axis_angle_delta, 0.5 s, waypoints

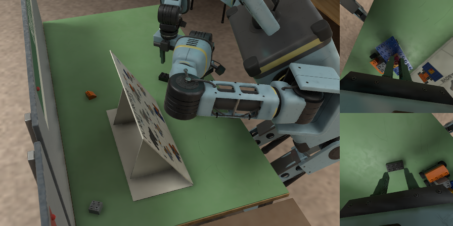R 416 -222 90, 0 0 -100, -88 47 0, 41. L 329 -25 97, 0 -1 -100, 78 63 -1, 14. Base. Camera 495 1019 981, -5 -73 -69, -100 6 1

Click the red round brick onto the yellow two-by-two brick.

right position: 0.1 0.0 0.0
left position: 0.0 0.1 0.0; rotation: 0.71 0.71 0.04 0.4; gripper: 0.0
